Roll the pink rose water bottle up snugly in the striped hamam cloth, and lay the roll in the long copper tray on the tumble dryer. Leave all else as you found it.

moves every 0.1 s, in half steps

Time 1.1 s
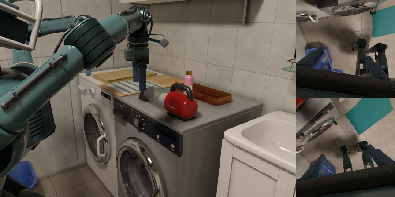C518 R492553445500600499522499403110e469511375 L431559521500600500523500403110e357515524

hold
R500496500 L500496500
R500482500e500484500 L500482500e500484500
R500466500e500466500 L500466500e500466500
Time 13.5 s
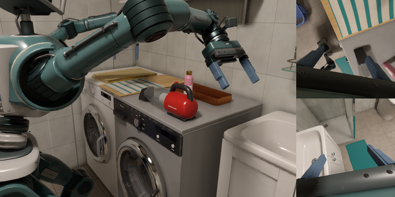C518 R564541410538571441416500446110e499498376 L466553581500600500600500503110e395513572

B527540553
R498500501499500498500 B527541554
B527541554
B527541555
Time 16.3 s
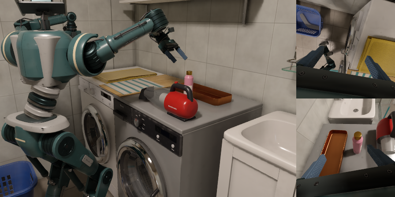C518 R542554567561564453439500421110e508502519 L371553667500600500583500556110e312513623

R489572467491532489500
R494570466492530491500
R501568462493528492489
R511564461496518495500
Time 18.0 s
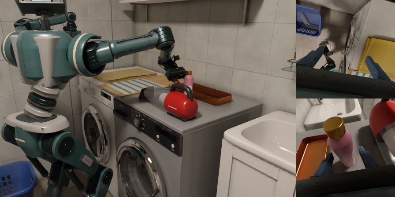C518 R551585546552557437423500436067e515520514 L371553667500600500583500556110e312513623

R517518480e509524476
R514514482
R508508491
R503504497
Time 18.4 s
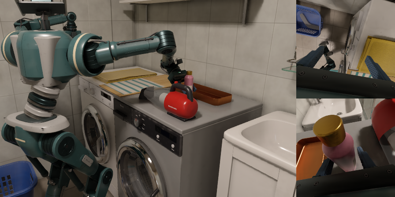C518 R554588542552557437423500436060e516523511 L372553667500600500583500556110e312513623

hold
R500500500500500500481
hold
hold
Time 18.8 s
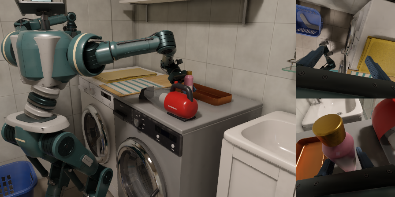C518 R554589542552557437423500436050e516523511 L371553667500600500583500556110e312513623

hold
hold
hold
R500500500500500500496
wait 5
R497486503
R495470504
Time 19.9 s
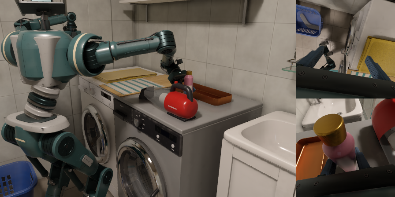C518 R553588543552557437423500436044e516523511 L372553667500600500583500556110e312513623

R492456507
R491452508
R492460507
R495472504500500500500
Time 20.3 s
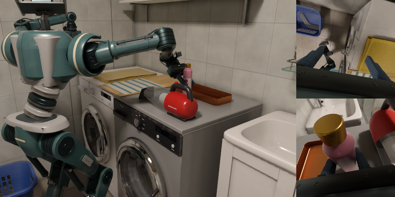C518 R552579544552557437423500436044e516520509 L371553667500600500583500556110e312513623

R498486501
hold
hold
hold
R483490515
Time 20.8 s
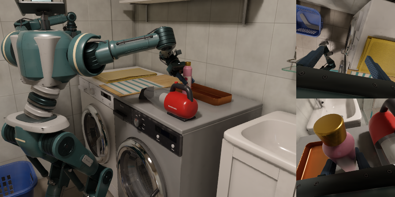C518 R552577544552557437423500436044e516519509 L372553667500600500583500556110e312513623

R466482528501500502500
R449482542508500506500
R442490549516500512500
R436500554524500519500
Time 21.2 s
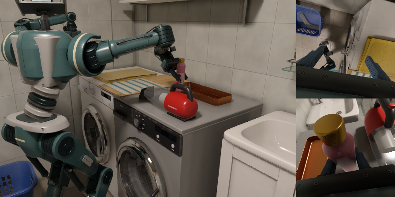C518 R542574553549564441423500436044e515517513 L371553667500600500583500556110e312513623

R436506554527502522500
R434508555528502523500
R434510558528502523500
R433508557530502525500e496494511
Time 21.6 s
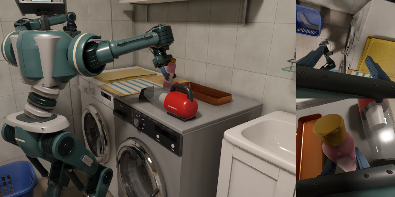C518 R528576565537582456422501437044e514517516 L372553667500600500583500556110e312513623

R434508555530502525500 L503502497500500500494
R433506557531502523500 L516506488
R432506560528502523500 L535514477500500500483
R434506558528500523500 L556522464
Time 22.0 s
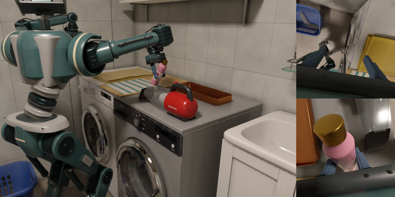C518 R514578578521594475421501439044e514517518 L375555664500600500583500556095e314513623

R434506558528500523500 L574528454500498500484
R434504558530502522500 L581530447
R434504558531502523500 L581530447500500500483e547496511
R433502557530502525500 L581532447500500500500e550494509
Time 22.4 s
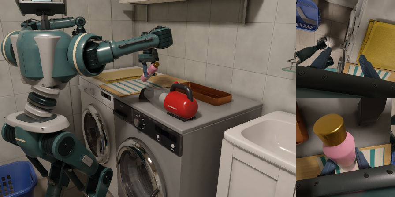C518 R500579591505600496420502439044e514520520 L392561654500600500583500556070e322514626

R433502557528502523500e500506506 L583532446500498500483
R434502558528502523500e499508508 L583532446
R434502558530502522500e501514507 L581532447502498499484
R434500558531502523500e501520510 L583532446
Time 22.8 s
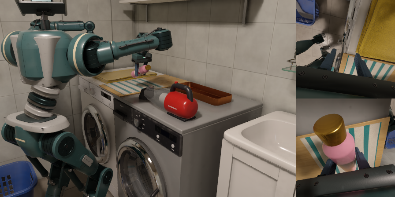C518 R487580602490598515419501441044e514522522 L407567643500600500582500557049e336513627

R434500558530500525500e499516511 L581532447500500500483
R434500558530500525500 L578538450
R437502556530502522500 L571546453500498500494
R446512548527502519500 L552556468
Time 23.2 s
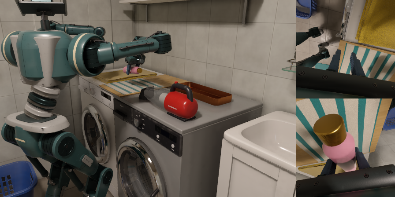C518 R471580616472588538419500442044e514526525 L426577630499600500582501558026e351516627

R461524534520502514500 L529562482
R477532520511500509500 L512556492
R491532508 L504540499
R500518503 L500520500
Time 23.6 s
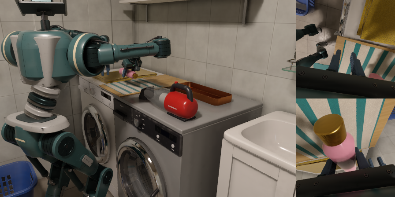C518 R466586621466582546419499442044e513531527 L430588627499600500581500558026e356522627

hold
R500498500
hold
R500502500
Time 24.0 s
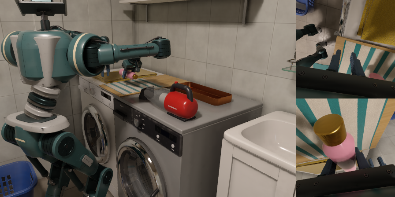C518 R466587621466582546419500442044e513532527 L430589627500600500581500558026e356522627

R501512502
R502526506500502500500
R505534509
R505538509500502500500
